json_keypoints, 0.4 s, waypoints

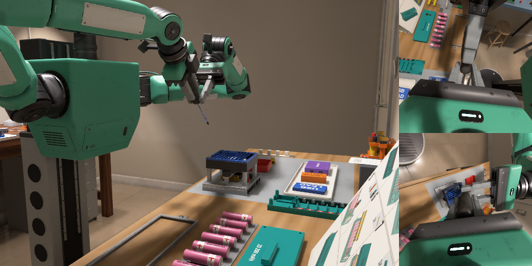R 458 -36 283, -2 71 -70, -1 70 71, 29. L 457 -9 261, 0 -71 -70, -100 0 0, 26. Base. Camera 877 -852 309, -43 89 -15, 90 44 -1
{"right": {"points": [460.0, -121.8, 366.8, 458.2, -53.2, 265.3, 457.6, -19.1, 300.1]}, "left": {"points": [456.6, 76.7, 345.0, 433.4, -8.7, 260.7, 479.7, -8.5, 260.5]}, "base": [0.0, 0.0, 0.000]}

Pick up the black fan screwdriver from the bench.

{"right": {"points": [460.0, -121.7, 366.8, 458.1, -43.1, 275.6, 457.8, -29.1, 289.9]}, "left": {"points": [455.9, 81.4, 350.6, 423.3, -4.0, 266.4, 488.5, -3.8, 266.2]}}
